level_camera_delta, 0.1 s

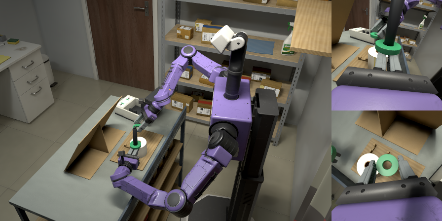R -153 1079 1260, -65 72 -22, -32 0 95, 57. L -152 1084 1093, 27 0 96, 96 0 -27, 11. Base. Camera 1222, 0 61 79, 100 0 0

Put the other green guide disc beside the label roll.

R503470463500479500490 L500500500500500500489
